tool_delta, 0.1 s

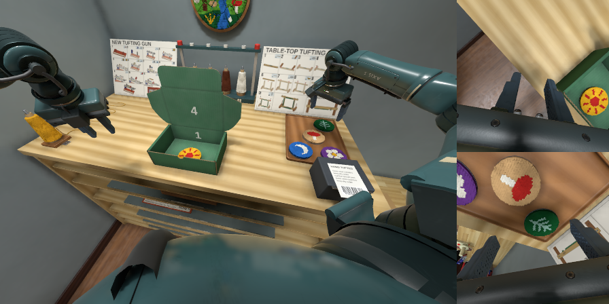R 383 313 538, 30 94 17, -52 1 85, 103. L -355 261 342, -14 94 32, 91 0 41, 35. Base. Camera 430, 0 71 70, 100 0 0

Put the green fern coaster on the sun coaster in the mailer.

R452509531501498506500 L500500500 B500500500
